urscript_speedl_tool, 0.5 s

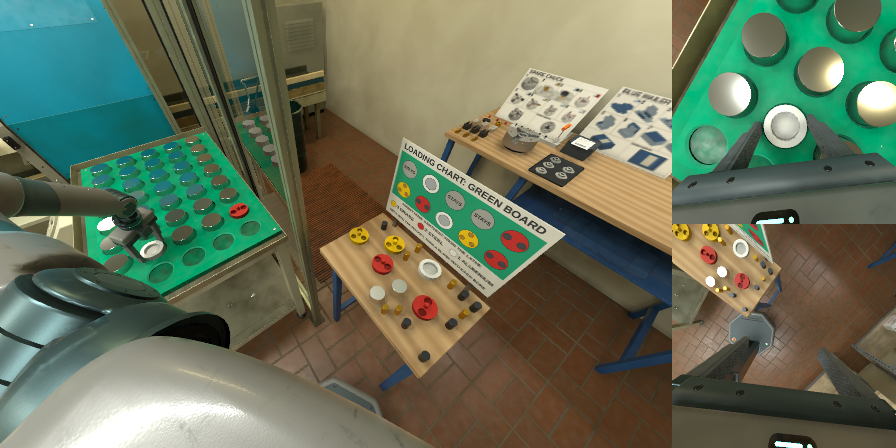R 444 277 24, 0 100 0, 91 0 -42, 128. L -685 721 484, -25 97 6, 24 0 97, 85. Base. Head 25 50. Camera 762, 0 77 64, 100 0 0

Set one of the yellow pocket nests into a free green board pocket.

speedl(in_tool([0.000, 0.000, 0.000, 0.00, 0.00, 0.00]), a=5) # right
rq_move(0) # right
speedl(in_tool([0.013, 0.001, -0.071, 0.00, 0.00, 0.00]), a=5) # left
rq_move(86) # left
set_base([0.000, 0.000, 0.000])
set_head([0.00, 0.00])
